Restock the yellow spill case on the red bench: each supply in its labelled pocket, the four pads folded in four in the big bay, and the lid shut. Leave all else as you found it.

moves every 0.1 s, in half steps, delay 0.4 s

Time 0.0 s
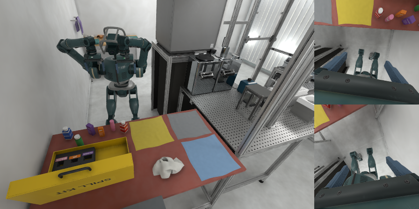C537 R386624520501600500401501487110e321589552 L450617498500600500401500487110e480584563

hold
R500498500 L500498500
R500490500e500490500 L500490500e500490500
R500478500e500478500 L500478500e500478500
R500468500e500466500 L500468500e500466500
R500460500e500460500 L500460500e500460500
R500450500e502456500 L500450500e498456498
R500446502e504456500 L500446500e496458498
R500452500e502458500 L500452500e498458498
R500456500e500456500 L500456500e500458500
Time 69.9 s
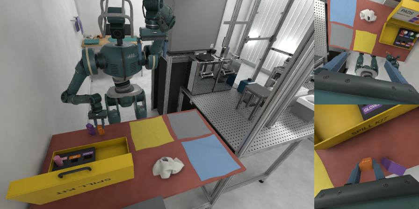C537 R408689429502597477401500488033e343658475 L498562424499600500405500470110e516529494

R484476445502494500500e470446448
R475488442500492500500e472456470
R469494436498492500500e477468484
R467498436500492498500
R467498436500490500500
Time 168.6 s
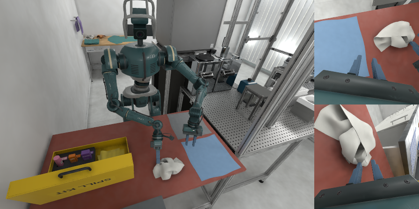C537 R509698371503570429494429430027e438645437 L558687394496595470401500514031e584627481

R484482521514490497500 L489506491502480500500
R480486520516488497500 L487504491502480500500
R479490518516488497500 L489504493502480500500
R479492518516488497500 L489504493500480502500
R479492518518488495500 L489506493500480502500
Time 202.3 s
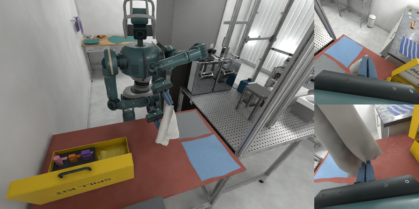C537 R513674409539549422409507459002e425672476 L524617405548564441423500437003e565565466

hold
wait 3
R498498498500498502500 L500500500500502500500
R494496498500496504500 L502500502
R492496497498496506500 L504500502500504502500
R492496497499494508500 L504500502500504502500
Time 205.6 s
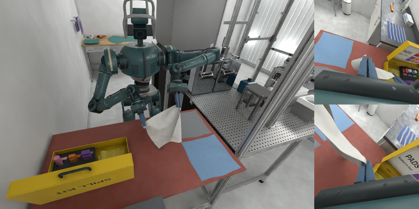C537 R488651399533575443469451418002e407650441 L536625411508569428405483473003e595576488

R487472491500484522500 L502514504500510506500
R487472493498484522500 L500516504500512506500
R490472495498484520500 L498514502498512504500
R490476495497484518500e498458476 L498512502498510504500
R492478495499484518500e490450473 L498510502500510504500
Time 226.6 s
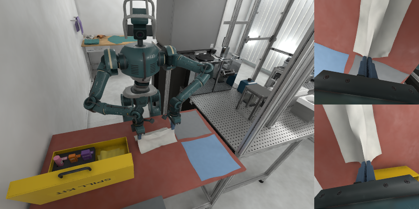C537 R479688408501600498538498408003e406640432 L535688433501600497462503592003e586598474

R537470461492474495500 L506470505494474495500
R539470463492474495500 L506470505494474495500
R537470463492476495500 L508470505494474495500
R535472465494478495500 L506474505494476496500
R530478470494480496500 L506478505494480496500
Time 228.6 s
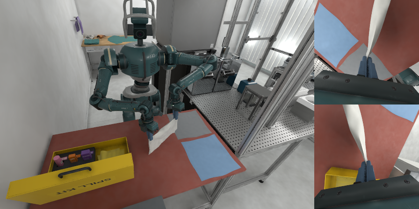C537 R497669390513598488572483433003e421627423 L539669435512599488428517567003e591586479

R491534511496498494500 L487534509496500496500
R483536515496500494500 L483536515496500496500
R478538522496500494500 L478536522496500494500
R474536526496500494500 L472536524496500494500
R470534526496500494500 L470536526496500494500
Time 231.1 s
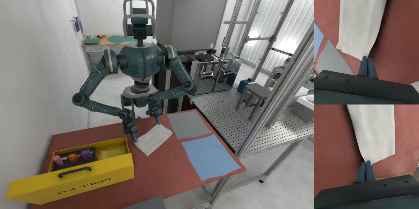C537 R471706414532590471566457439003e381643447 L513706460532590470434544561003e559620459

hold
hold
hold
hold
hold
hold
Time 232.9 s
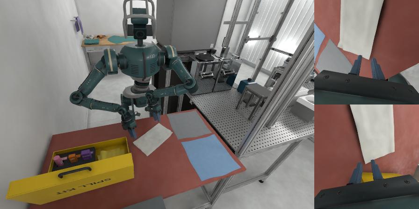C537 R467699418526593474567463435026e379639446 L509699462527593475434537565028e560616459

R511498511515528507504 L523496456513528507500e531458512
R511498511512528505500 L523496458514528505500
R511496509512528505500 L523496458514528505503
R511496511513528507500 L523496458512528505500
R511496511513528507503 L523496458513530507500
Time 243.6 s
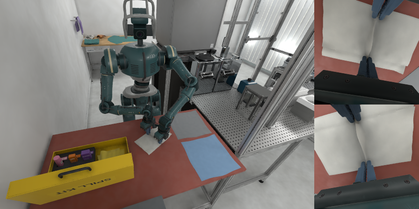C537 R492709437502600499432500427005e418662454 L514710418491599508568500573004e561614459

R500458500500498502500 L502458500498498500500
R500448498498496502500 L502448502498496502500
R498442498496494502500e505476465 L502442504498494504500
R498438496496492504500e500460448 L502436504498492504500e525454508
R496436496496492504500e501452442 L502436504496492502500
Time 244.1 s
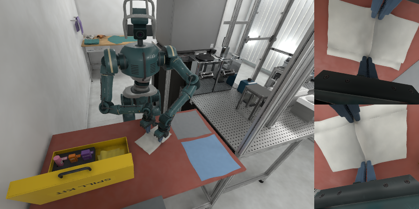C537 R491704436502600499432500427005e418662453 L514704418491599508568500573004e563610458

R494442495498490504500e500454448 L500440504496492502500
R491450493496488502500e496456454 L496448504496488502500
R489460489494482502500e486454457 L492458505496482502500
R485472485494476500500e479454462 L486470505494478500500
R482480481494474500500e473454464 L484480505492474501500
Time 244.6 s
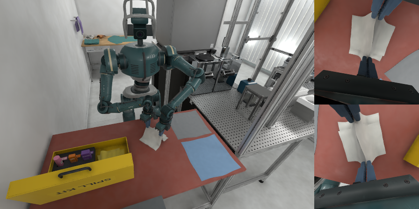C537 R491689436499600496436496423005e419654443 L514689418488599505564504577004e569599460

R480482480494474500500e471454468 L482484505492474501500
R480484482494474500500e472452470 L484484505492474501500
R480484482492474501500e472452474 L485484507494474500500
R480484482492474501500e472462482 L485482507494474500500
R482482481494476500500 L485482507492474501500
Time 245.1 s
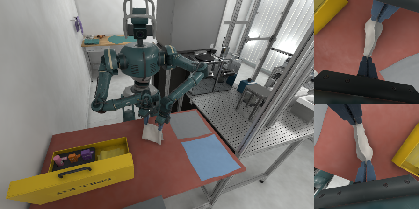C537 R488679432499600490451491413005e415642432 L512679420487599497550509586004e572591462

R482482481494476500500 L483484507492474501500
R482482481492474501500 L482484505494474500500
R482484481492474501500 L484482505494474500500
R482484481492474501500 L484482505492474501500
R482482481492474501500 L485482507492474501500
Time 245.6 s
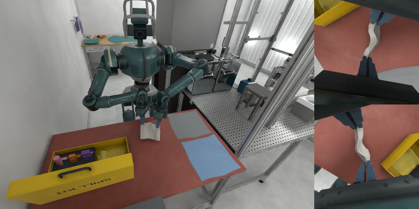C537 R483674427502599484473485405005e408632427 L508674421489599488528515595004e572586462

R480482482492474501500 L485484507492474501500
R480484482494474500500 L485484507492474501500
R482484481494474500500 L485484507494472498500
R482484481492474501500 L487482507494472498500
R482484481492474501500 L487482507492474501500e479482494
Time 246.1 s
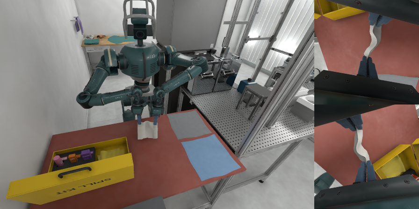C537 R478670422506597478496478403005e401627426 L504670423493597479505522598004e569582462

R484482481492476501500 L487484507492476501500
R485484483494478500500 L486484505494476500500
R487486487494480500500 L486486505494478500500
R487488487494482500500e477496510 L488488505494482500500
R489490491496484500500 L492492505496486500500
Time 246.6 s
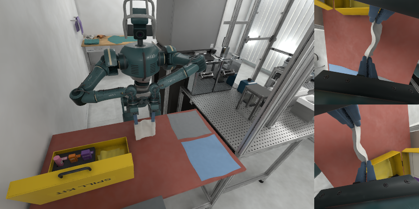C537 R473666418511596474519472406005e392622427 L500665425499596471481528594004e564579460

R491494493498488500500 L494492502498488500500
R495494492498492500500 L496494502498490500500
R496496494498494500500 L496496502498492500500
hold
hold
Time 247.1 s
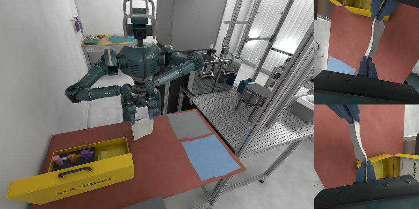C537 R470662414516594471536467412005e386619429 L497662426505594466465533588004e560577458

R500500500
hold
hold
hold
hold
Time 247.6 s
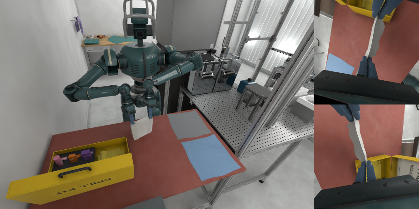C537 R469661413517594471540466415005e384618430 L496661426506594465460534585004e559576458

hold
Re502520506
Re507542511
R500500500e509556517
R502498500498500500500e513554517 L500498500
Re516556521
Re518556523
Re518548521
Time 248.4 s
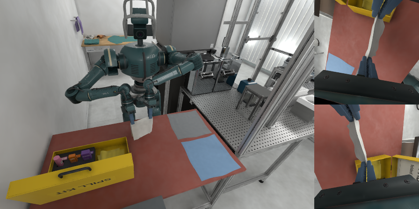C537 R469661413517594471540466415005e385622431 L496661426506594466460534585004e559576458

hold
R500500498
hold
hold
hold
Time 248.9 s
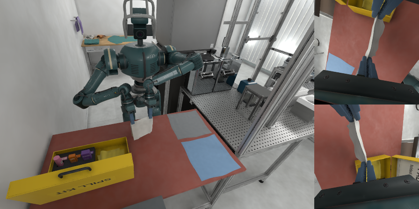C537 R469661413518594471540466415005e389636436 L496661426506594466460534585004e559576458

B500499500
B500496498
B499490494
B499483491
B498477488
B498472485
B498468483
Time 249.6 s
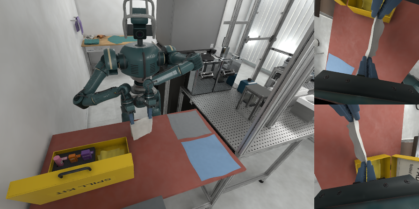C537 R468661413517594470539466415005e389637436 L495661426506594465460534585004e558576458

B498466482
B498465481
B497465481
B497466482
B498470484
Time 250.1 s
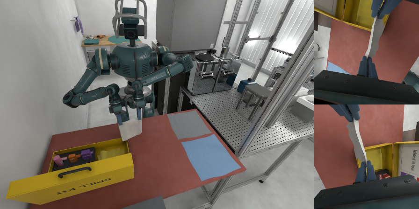C537 R448661410516594470535466413005e373637438 L476661422504594465465534587004e543576451

B499474486
B499480489
B499487492
B499493496
hold
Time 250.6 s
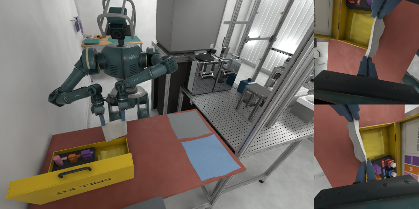C537 R424661408514594469529466411005e350637441 L452661418502594465471534589004e520576443

hold
hold
hold
hold
hold
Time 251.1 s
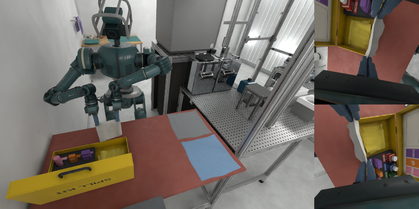C537 R417661408513594468527466410005e341637443 L445661418502594465472534590004e512576440

hold
hold
hold
hold
hold
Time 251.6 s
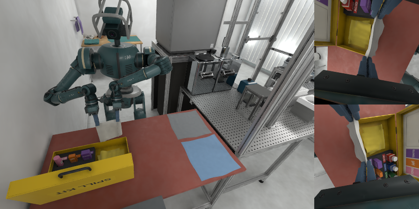C537 R417661408513594468527466410005e342637442 L446661418501594465472534590004e512576440

hold
hold
hold
hold
hold
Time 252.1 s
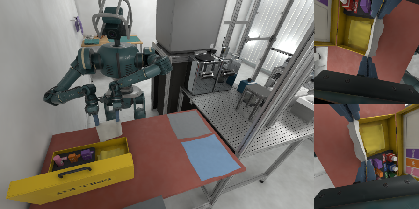C537 R417661408513594468527466410005e342637442 L445661418501594465472534590004e512576440

hold
hold
hold
hold
hold
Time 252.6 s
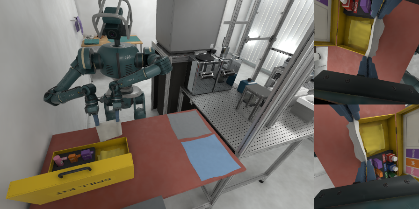C537 R417661408513594468527466410005e342637442 L445661418502594465472534590004e512576440

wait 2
R500506500 L500506500
R498512500502500500500 L498512500502500502500
R496520500 L498520500
R496526498504500502500 L498526498502500502500
R496534498506500502500 L496534498504500502500
R498542498506500502500 L496540496506500504500
R497544492506500502500 L497542492506500504500
R501540484506500502500 L501542484506502504500
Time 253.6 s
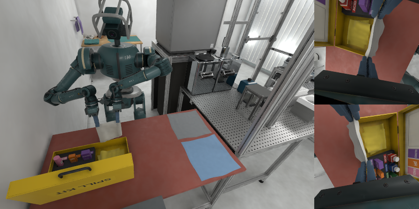C537 R416664408513594469527467410005e341637443 L445664418501594466472533590004e512578440

R506532471506500504500 L506534471504502504500
R511526461506498504500 L511524461504500506500
R514520455506498502500 L514518455504500506500e510512501
R514516453504500502500 L514518455506500504500
R514516453504502502500 L514516453504500504500
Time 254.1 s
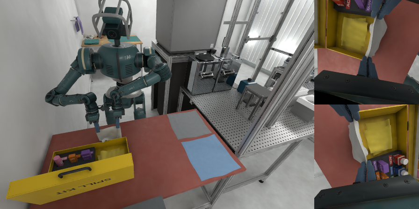C537 R416674406511596475528473408005e341640445 L445674415498596471472527592004e511586438

R514516453504500502500 L514516453504500504500
R514518453506500502500 L516518453504500504500
R514518453506500502500 L514518453504500504500
R514522455504500502500 L512522455506500504500
R513524457504500502500 L513524457506500504500
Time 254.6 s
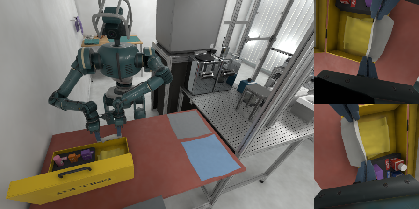C537 R419680393509598481528479407005e349640440 L448679403494597476471522593004e514590438

R511528459504500502500 L513528459504500504500
R513530459504500502500 L513530459504500504500
R513532461504500502500 L513532461504500504500
R513532461504500502500 L513534461504500504500
R511534463506500502500 L511534461504500504500
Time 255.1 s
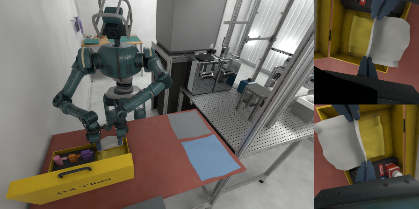C537 R423686382508599486529484406005e358639435 L452685391491598481471515594004e514598438

R511536465506500502500 L511536465504500502500
R509536467504500502500 L510536469504500502500
R508534471504500502500 L508534473504500502500
R506528477 L506528479504500502500
R505522484502500502500 L505524484
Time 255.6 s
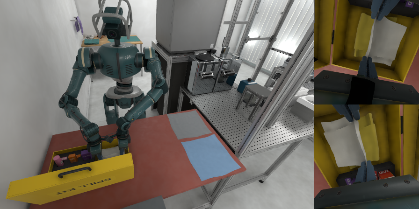C537 R426694372507599492529490405005e370638431 L455694381488598486471510595004e509608438

R503516490 L505518488502500500500
R503512492 L503512492
R502506494500502500500 L502506496
R500502498
R500500500500500500500
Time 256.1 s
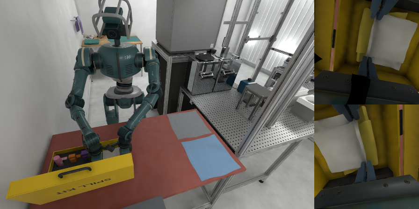C537 R428702366505600496530494405005e381636429 L457702375487599489471506595004e501617439

hold
R500500500500500500531 L502500500502500500533
hold
hold
hold
hold
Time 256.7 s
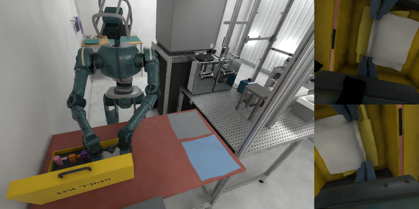C537 R428703365505600496529494405005e384635428 L457703375487599490471506595004e499618439

hold
hold
hold
hold
hold
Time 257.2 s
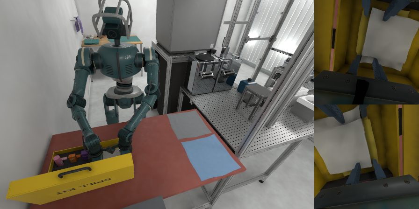C537 R428703365505600496529494404036e384635428 L457703375487599491471505596037e498619439

R502500500
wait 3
R500492498 L500488498498500500500
R500480496498500500500 L500474496e514476495
R502462496496500500500 L502456496496500498500e523460492
R500452496496500498500 L502442498494500498500
R498444500494500496500 L502434504492500497500
R496440504492500497500 L501430512490500495500
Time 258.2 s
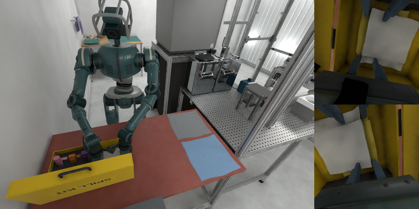C537 R429703365505600496529494405036e384635428 L457703374487599490471506596037e499618439

R493442513490500497500 L504436524489500493500
R491446517490500497500 L513444531492498495500e543438505
R492454529494500498500 L523460542496498496500
R495462539496500498503 L530474552500500496503
R496472548 L535484561502500496500
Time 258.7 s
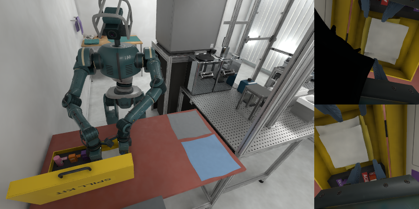C537 R428690364507599490529489405036e377634428 L457688375489598484471513595037e508606437

R496478552 L539482561502500496500
R496482554 L539484559504500496500
R498484552 L534486553
R497488540 L525490542502500498500e527480516
R498490526 L516494529e515480511
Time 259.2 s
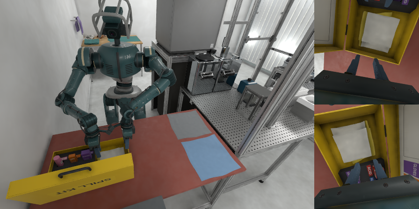C537 R427678372509598484529482406039e366634430 L464678387494598479471518594040e521593440

R499496512 L507496513502500498500e506488505
R500498504 Le500498500
hold
L500502500
hold
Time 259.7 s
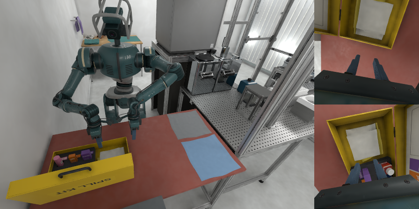C537 R426674384509598484529482406039e360637433 L471674399496598480471518594040e531587445

hold
B500502501
B500506503
B500511506
B500517510
B500523513
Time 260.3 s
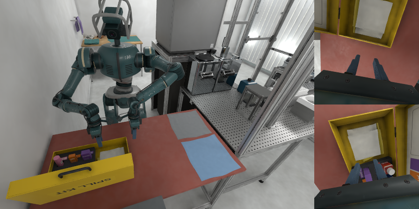C537 R426674384509598484529482406039e360637433 L472674400497598481471517594040e531587445

B500528515
B500531517
B500534519
B499536520
B499537521
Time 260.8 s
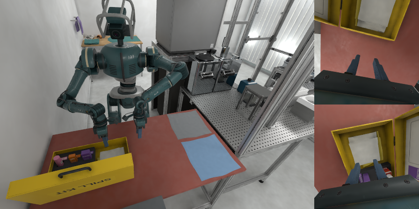C537 R436674385509598484531482407039e369637432 L481674402497598481469517593040e539587449

B500536521
B500534519
B500532518
B500529516
B500525514
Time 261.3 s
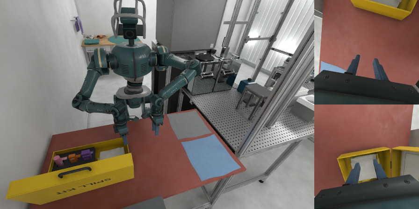C537 R463674389510598485538482409039e392637431 L507674409499598481462517591040e562587460

L500500500 B500520511
B500514508
B500508505
hold
hold
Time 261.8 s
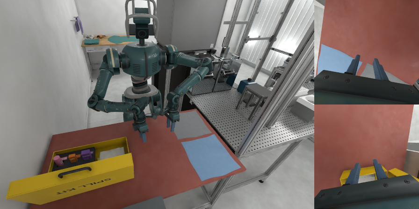C537 R488674394511598486543482412039e414637431 L530674416500598481457517588040e581587471

hold
hold
hold
hold
Le510524505
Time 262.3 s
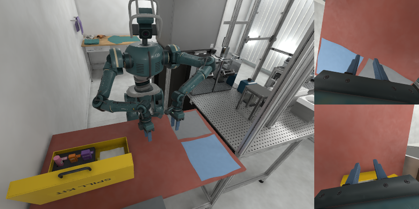C537 R493674395511598486545482412039e420637432 L536674418500598481455517588040e586587474

Le519550511
Re500502500 Le521568514
Le517574517
Le511570515
Le507568515
Le501572516
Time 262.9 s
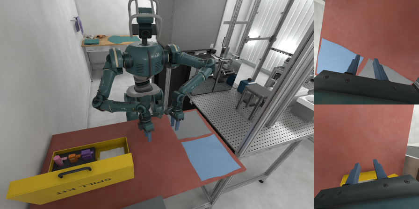C537 R493674395511598486545482412039e419637432 L536674418500598481455517588040e588591475

Le497574518
Le491570517
Le487568515
Le481568516
Le475568516
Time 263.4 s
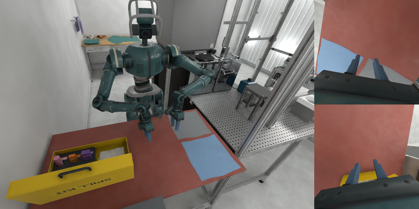C537 R493674395511598486545482412039e420637432 L536674418500598481455517588040e590610479

Le471562514
Le477546510
hold
hold
L500500500
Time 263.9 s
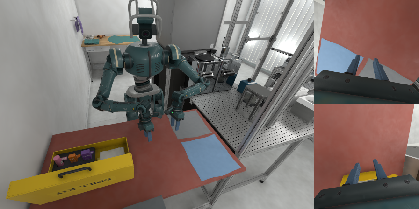C537 R493674395511598486545482412039e420637432 L536674418500598481455517588040e586628483

hold
L502500502
R504502506 L508502505
R511504515500502500500 L515504513502500500500
R522506526502504502500 L526506522502502500500
R529508536504504502500 L539508531504504500500
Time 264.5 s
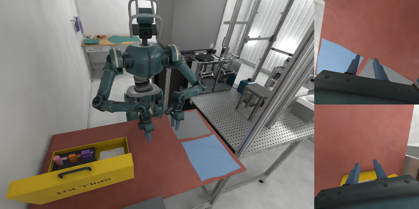C537 R493674395511598486545482412039e420637432 L536674418500598481456517588040e584634485

R538510547504504502500 L551512540504504500500
R545514555504506502500 L560514547504506500500
R549514560504506502500 L564514553506506498500
R551514562504506502500 L566514553506506498500
R549516562504506502500 L567516555506506500500
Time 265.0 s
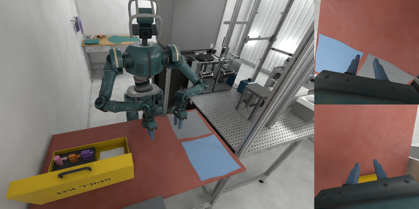C537 R498676402510599487543484411039e423638432 L543675424500598483457516589040e588634489

R551516562504508502500 L569516555506506500500
R551516562504508502500 L569516555506506498500
R549514562504506502500 L569514555506506498500
R549516564506506502500 L569514555506506500500
R551514562506506502500 L567516555506506500500
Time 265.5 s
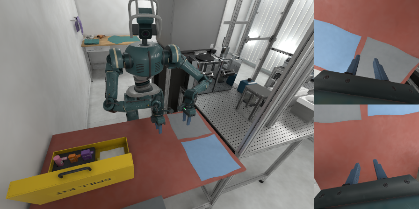C537 R511680417508599490538488408039e434643435 L560679438500599487462512592040e600632505

R551516562504506502500 L567516555506506498500
R549518562504506502500 L567518555506506498500
R545524561504506500500 L562524553506506500500
R541532559506506500500 L559532555506506500500
R537538559506504500500 L555538556506506502500
